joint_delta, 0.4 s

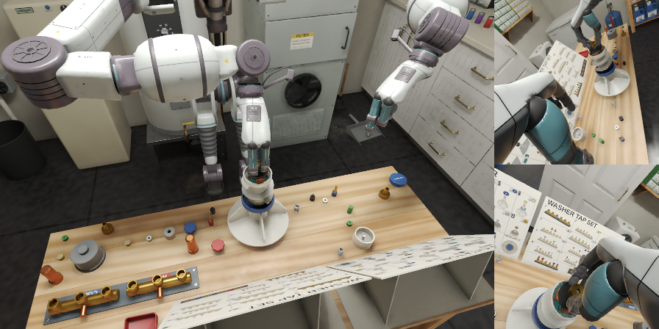R joints 86 31 -93 124 42 -98 106, 555 7 290, -1 2 -100, 97 -26 -1, 19, tips 21 38 153, 34 77 155, 8 79 154. L joints 57 81 -54 116 101 -56 -31, 527 361 330, -1 0 -100, -53 85 0, 56, tips 21 -6 153, 21 -110 155, 9 -54 92. Torso joints 566. Camera 1079 -138 835, -68 15 -72, 23 97 -2

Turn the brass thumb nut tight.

R504484496492509469530485t503516496i499492498m500493497 L500501500499502501498499t500500500i500500500m500500500
